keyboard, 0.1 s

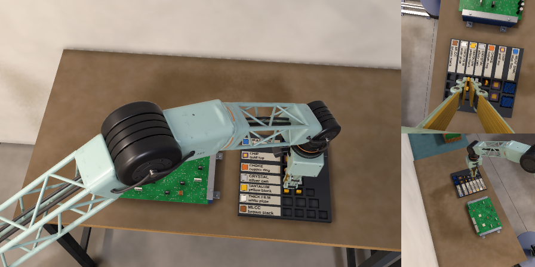R 264 1268 552, -3 100 -1, 8 1 100, 7. Base. Camera 2223, -1 87 49, 100 1 0

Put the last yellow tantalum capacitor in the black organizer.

> d19 f4 s1 x7
